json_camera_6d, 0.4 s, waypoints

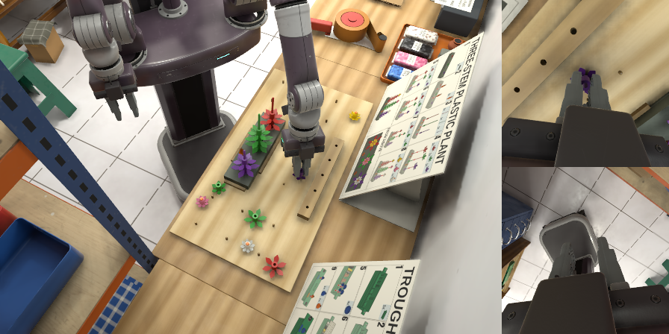R -308 -137 936, 5 62 79, -97 23 -12, 32. L 127 7 961, 5 71 70, -99 15 -8, 12. Camera 873, -1 -50 -87
{"right": {"position": [-0.308, -0.137, 0.936], "rotation": [0.253, 0.754, -0.606, -0.966, 0.227, -0.121], "gripper": 0.032}, "left": {"position": [0.127, 0.007, 0.961], "rotation": [0.158, 0.688, -0.708, -0.986, 0.147, -0.078], "gripper": 0.012}}

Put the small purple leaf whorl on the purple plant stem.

{"right": {"position": [-0.308, -0.137, 0.936], "rotation": [0.253, 0.754, -0.606, -0.966, 0.227, -0.121], "gripper": 0.032}, "left": {"position": [0.125, 0.002, 0.952], "rotation": [0.158, 0.688, -0.709, -0.986, 0.146, -0.077], "gripper": 0.000}}
